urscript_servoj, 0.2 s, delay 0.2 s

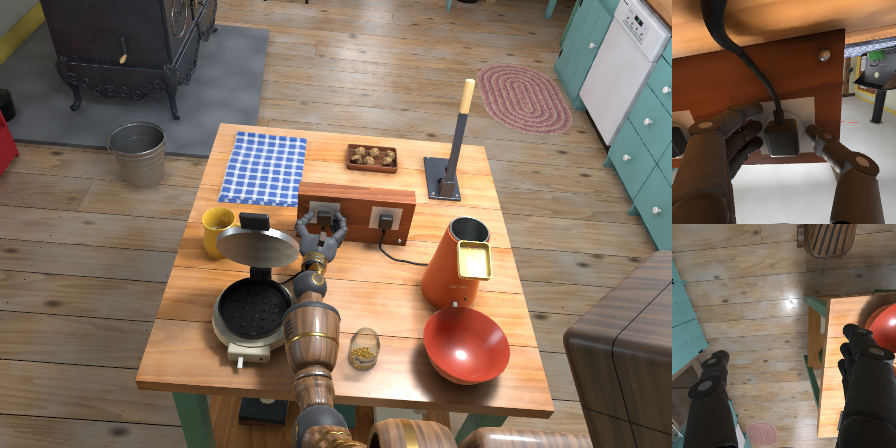R joints -7 144 118 -42 61 109, 435 -371 320, 0 0 -100, 0 100 0, 126, tips 0 -75 145, 23 74 147, 0 74 147, -23 74 147. L joints 31 12 60 73 -11 -166, 850 331 94, 100 -7 -6, 9 97 21, 50, tips 0 34 144, 23 -32 147, 0 -33 147, -23 -32 147. Torso joints 781. Camera -121 341 1054, 71 -3 -71, 4 -100 8
servoj([-0.1159, 2.5064, 2.0635, -0.7370, 1.0700, 1.8965]) # right
rq_move(0) # right
set_thumb([0.000, -0.075, 0.145]) # right
set_index([0.023, 0.074, 0.147]) # right
set_middle([0.000, 0.074, 0.147]) # right
set_ring([-0.023, 0.074, 0.147]) # right
servoj([0.5453, 0.2034, 1.0421, 1.2785, -0.1984, -2.8891]) # left
rq_move(154) # left
set_thumb([0.000, 0.034, 0.144]) # left
set_index([0.023, -0.032, 0.147]) # left
set_middle([0.000, -0.033, 0.147]) # left
set_ring([-0.023, -0.032, 0.147]) # left
set_torso([0.781])

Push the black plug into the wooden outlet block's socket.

servoj([-0.1124, 2.5021, 2.0664, -0.7413, 1.0718, 1.8997]) # right
servoj([0.4928, 0.2168, 1.1431, 1.0261, -0.2279, -2.5757]) # left
rq_move(148) # left
set_thumb([0.000, 0.037, 0.145]) # left
set_index([0.023, -0.033, 0.147]) # left
set_ring([-0.023, -0.033, 0.146]) # left
